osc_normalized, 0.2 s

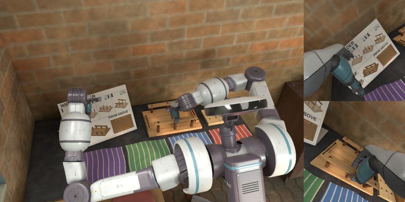R 586 106 111, 1 -1 -100, 100 -1 1, 21, tips 22 35 153, 30 77 154, 6 77 154. L 593 613 247, 0 0 -100, -100 0 0, 119, tips 21 14 152, 30 -130 154, 6 -130 154. Base. Camera -582 509 1261, 76 -17 -63, -22 -97 -1

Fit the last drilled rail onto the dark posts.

[0.001, 0.002, -0.008, 0.000, 0.000, 0.000, 0.90, 0.000, 0.000, 0.000, 0.000, 0.000, 0.000, 0.000, 0.000, 0.000, 0.000, 0.000, 0.000, 0.000, 0.000, 0.000, -1.00, 0.000, 0.000, 0.000, 0.000, 0.000, 0.000, 0.000, 0.000, 0.000, 0.000, 0.000, 0.000]
